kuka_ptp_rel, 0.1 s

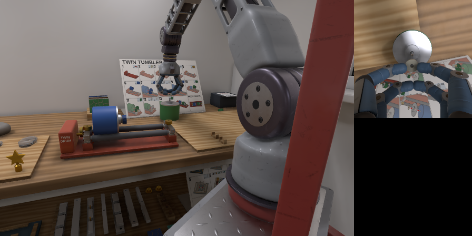R joints 29 36 87 -1 54 -80, 844 -314 116, 6 -4 -100, 64 77 0, 16, tips 18 -17 131, 18 15 131, -18 7 130, -18 -6 130. Torso joints 382. Base. Camera 205 420 290, 60 -75 -28, -78 -63 3

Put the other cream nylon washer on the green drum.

PTP_REL {A1 0.09, A2 0.12, A3 -0.26, A4 0.26, A5 0.40, A6 -0.26}
GRIP(1.4)
